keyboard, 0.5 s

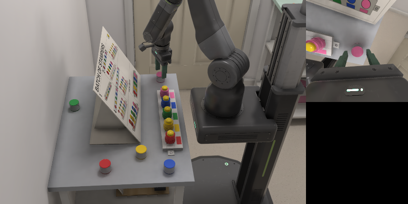R 38 962 1311, 0 100 0, -39 0 92, 58. Base. Camera 1013, 0 66 75, 100 0 0

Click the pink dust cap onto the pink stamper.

> a1 f22 x40
